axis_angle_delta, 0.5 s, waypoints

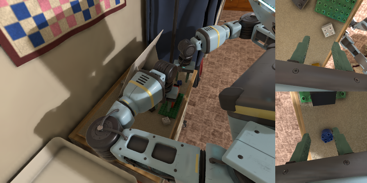R 517 -184 77, 0 -1 -100, 86 51 -1, 46. L 424 91 123, 0 0 -100, -86 -51 0, 46. Base. Camera 133 451 668, 57 -44 -69, -66 -75 -7

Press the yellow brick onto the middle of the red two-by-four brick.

right position: 0.0 -0.1 0.0; rotation: 0.73 -0.49 -0.48 0.8
left position: 0.0 0.0 0.0; rotation: 0.50 0.84 0.20 0.3
base: -2.0 -6.2 6.9
